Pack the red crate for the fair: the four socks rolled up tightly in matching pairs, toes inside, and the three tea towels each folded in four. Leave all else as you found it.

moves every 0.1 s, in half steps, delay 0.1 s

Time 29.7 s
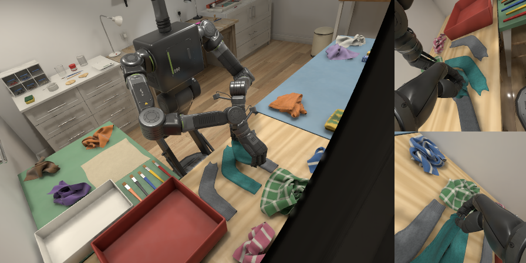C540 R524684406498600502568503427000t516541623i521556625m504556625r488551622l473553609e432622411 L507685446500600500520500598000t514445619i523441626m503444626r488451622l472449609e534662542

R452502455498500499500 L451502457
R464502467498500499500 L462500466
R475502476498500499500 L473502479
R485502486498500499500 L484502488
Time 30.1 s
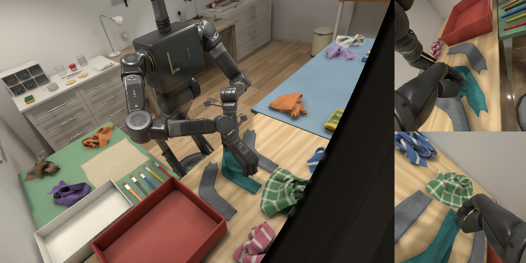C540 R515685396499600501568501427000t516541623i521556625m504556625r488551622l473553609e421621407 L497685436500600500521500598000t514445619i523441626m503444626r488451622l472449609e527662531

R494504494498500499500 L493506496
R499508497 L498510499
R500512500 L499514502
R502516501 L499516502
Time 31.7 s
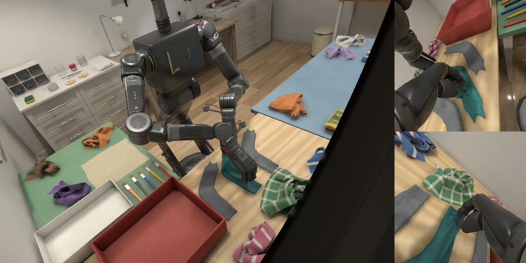C540 R514691394500600500568500427000t516541623i521556625m504556625r488551622l473553609e420624408 L496691435500600500520500598000t514445619i523441626m503444626r488451622l472449609e525664531

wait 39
R496504500 L496504500
R492510498 L492510498
R492514498 L489514498
R494514499 L491514499
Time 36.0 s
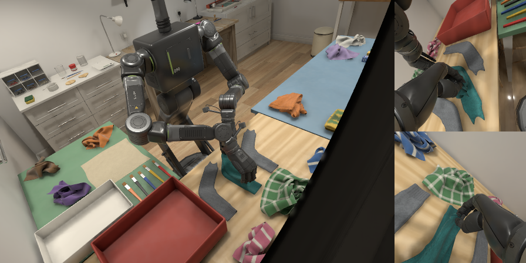C540 R513692394500600500568500427000t516541623i521556625m504556625r488551622l473553609e419624408 L495692435500600500521500598000t514445619i523441626m503444626r488451622l472449609e524664530

R496514500 L495514501
R496512502 L499514502
R500512504 L501512503
R502512504 L502512504
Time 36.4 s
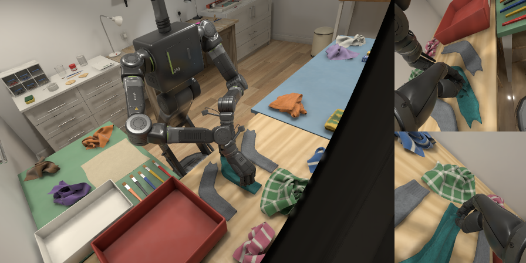C540 R512696393500600500568500427000t516541623i521556625m504556625r488551622l473553609e419626408 L494696434500600500521500598000t514445619i523441626m503444626r488451622l472449609e522665530

R507510504 L506510506
R508508507 L508510507
R511508509 L509510508
R511508509 L511508509
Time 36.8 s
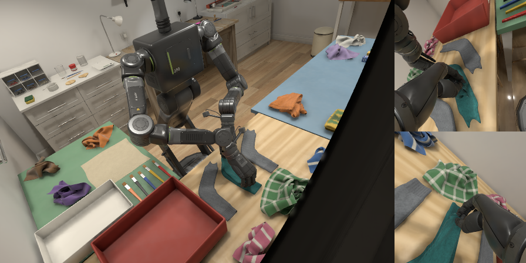C540 R513699394500600500568500427000t516541623i521556625m504556625r488551622l473553609e420627409 L495699435500600500521500598000t514445619i523441626m503444626r488451622l472449609e523665532

R508506507 L508504507
hold
hold
R499496502
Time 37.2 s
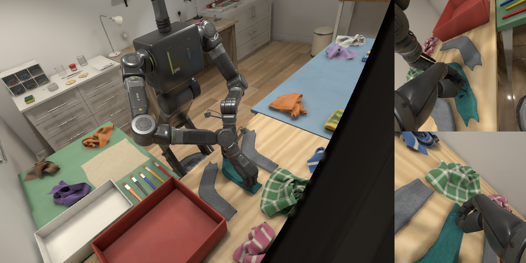C540 R515700395500600500568500427000t516541623i521556625m504556625r488551622l473553609e422628410 L496700436500600500520500598000t514445619i523441626m503444626r488451622l472449609e523665533

hold
hold
R504498498t500508497i500493497m500497498r500501500l499501500 L502498508t505482489i497522491m501510495r500499500l500499500
R508498495t500503499i500497499m500500499r500504500l499504500 L503498514t503495497i497515495m501506497r500497500l500496500
R508498495t499491501i500507500m500507500r500511500l499511500 L503500514t502516504i499501498m501497499r500492500l500492500
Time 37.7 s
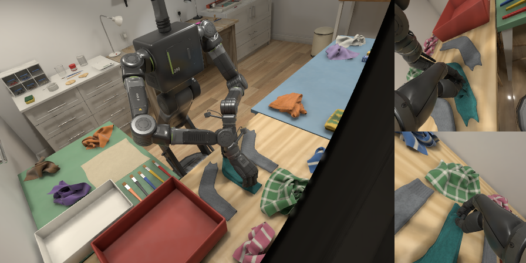C540 R515700394500600500568500427000t516541623i521556625m504556625r488551622l473553609e422628410 L496700436500600500521500598000t514445619i522441626m503444626r488450622l472449609e523666533

R505498496t499493501i500504500m500504500r500508500l501506500 L501498510t502517506i501504499m502500500r500494500l500494500
R505496496t499487501i500510500m500509500r500508499l501510500 L499498509t502526506i499498499m501494500r500492500l499491500
R505496496t500495501i500503500m500502500r500504500l501504500 L500498507t502523506i499501499m501497500r500496500l500496500
R504498498t500492500i500507500m500507500r500508500l500508500 L502498508t501515501i500493499m501492500r500492500l500492500
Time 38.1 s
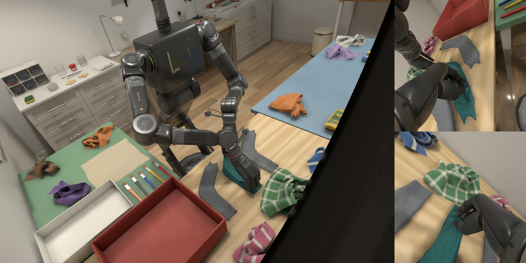C540 R516700393500600500568500427013t515533624i521561625m504561625r488560622l473561609e424628410 L497700438500600500520500598003t515460624i521442626m504442626r488443622l472441609e524666535

R504498500t500498500i500502500m500502500r500505500l500504500 L502498508t500501500i500499500m500499500r500498500l501498500
R505498499t500493500i500507500m500508500r500509500l500509500 L502498508t499501499i500494500m500495500r500494500l500494500
R504498498t500498500i500502500m500502500r500503500l500503500 L502498508t499499499i500498500m500498499r500497500l500497500
R504498498t500493500i500507500m500507500r500507500l500507500 L501498510t499506500i500492500m500492500r500492500l500492500
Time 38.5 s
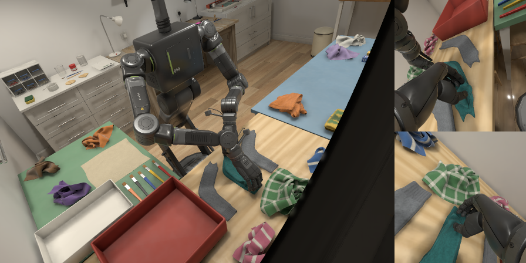C540 R517700392500600500568500427025t515527624i521567625m504567625r488568621l473569609e425628411 L497700439500600500521500598019t516471625i521437625m504437626r488437622l473435609e524666537

R504498498t500497500i500502500m500502500r500502500l500502500 L501498510t500501500i500498500m500499500r500498500l500498500
R504496498t500492500i500507500m500507500r500507500l500507500 L500498507t500506500i500494500m500494500r500494500l500494500
R504496498t500497500i500502500m500502500r500502500l500502500 L500498507t500502500i500499500m500499500r500498500l500499500
R504498498t500493500i500507500m500507500r500506500l500507500 L500498507t500507500i500493500m500493500r500493500l500493500
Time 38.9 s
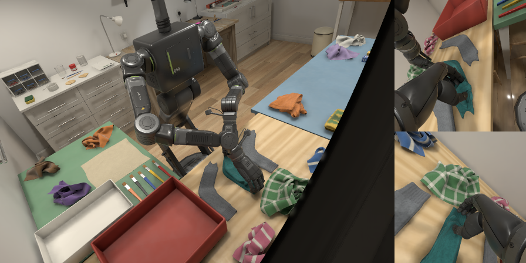C540 R518700391500600500568500427036t515521624i521572625m504573625r488573622l473575610e426628411 L497700441500600500520500598027t515474625i521432625m504432625r488432622l472429609e525666538

Rr500504500 Lt500510500i500491500m500491500r500491500l500491500
Rm500504500 Lt500509500m500491500
Li500495500
hold
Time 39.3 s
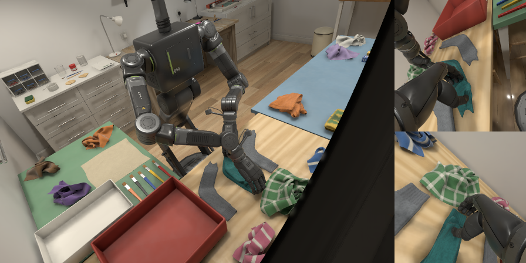C540 R519700391500600500568500427049t515515624i521579625m504579625r488579622l472582610e426628411 L497700441500600500521500598046t515484625i521423625m504422625r488422622l472420609e525666538

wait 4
R499496502t500497500i500502500m500502500r500503500l500502500 Lt500502500i500498500m500498500r500498500l500498500
R499492502i500503500m500503500l500503500 L500496504t500503500i500497500m500497500r500497500l500497500
R499488502r500503500 L500492504i500497500r500497500
R497482501 L500486507
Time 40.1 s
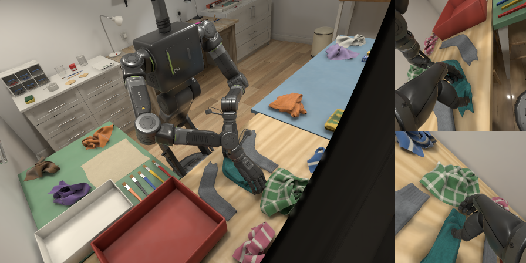C540 R519700391500600500568500427054t515512624i521581625m504581625r488582622l472584610e426628411 L497700441500600500521500598054t515488625i521419625m504418625r488419622l472416609e525666538

R497474498 L502478508
R495466497 L503472511
R494460499 L503466514
R492452498 L502462515
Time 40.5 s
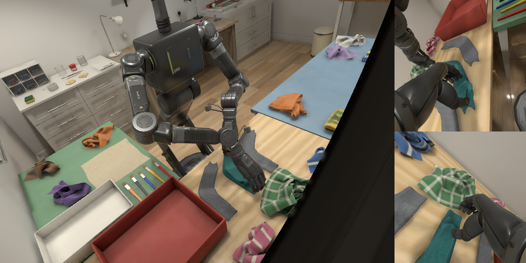C540 R518694390500600500568500427055t514512624i521582625m504582625r488583621l472585610e425625409 L498695443500600500520500598056t515488625i521418625m504418625r488418622l472415609e526666539

R492450498 L501460517
R495468501 L500472512
hold
R499498502
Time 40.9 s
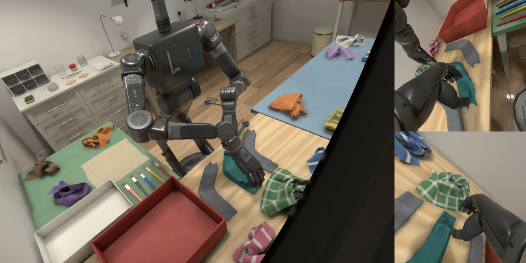C540 R517687389500600500568500427055t514512624i521582625m504582625r488583621l472585610e422621407 L498689445500600499520501598056t515489625i521418625m504418625r488417622l472415609e528665539

hold
hold
hold
R490478501 L505504510495500501500t500494500i500505500m500505500r500505500l500505500
R480458498 L510508518490500501500l500510500
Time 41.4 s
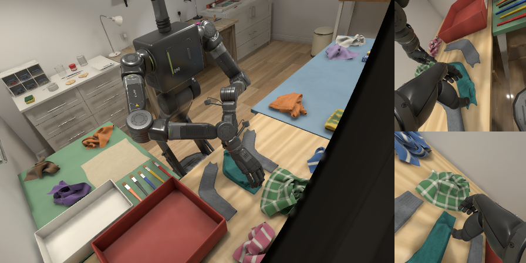C540 R517687389500600500568500427055t514512624i521582625m504582625r488583621l472585610e422621407 L498689445500600500520500598056t515489625i521418625m504418625r488417622l472415609e528665539

R474450496 L513510522487500502500i500505500m500505500r500505500l500504500
R470452496 L511508521486502503500t500496500i500505500m500505500r500505500l500504500
R465458495 L511510521488502504500t500496500i500505500m500505500r500505500l500502500
R465460493 L510510518489500503500t500499500i500501500m500501500
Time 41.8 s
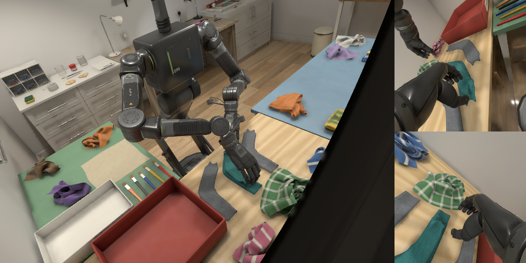C540 R511678388500600500568500427055t515512624i521582625m504582625r488583621l472585610e416616405 L500691449498600491521509597044t515483625i521424625m504423625r488423622l472422609e529666548

R462466493 L509512517487500502500t500495499i500502500m500501500
R459472494 L508510514487502502500t500498500m500501500
R455476494500496500500 L506512513489502503500t500496500i500503500
R452478494500494500500 L504510512487500502500t501491498i500505499m500504499
